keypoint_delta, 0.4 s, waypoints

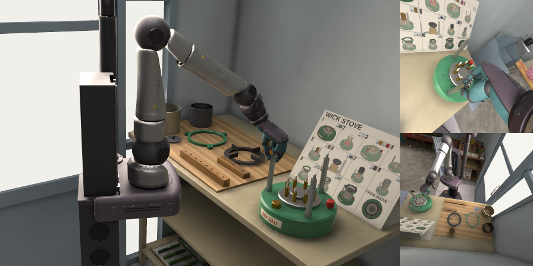R 277 583 1284, 0 100 2, 96 1 -30, 2, tips 17 35 123, 16 60 125, 7 45 63, -10 42 56, -22 42 51. Base. Camera 776, 2 37 93, 100 -6 0

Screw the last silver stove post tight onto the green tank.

R500499500515501507484501486t503525490i505473487m500499501r500501499l501499501 B500500500
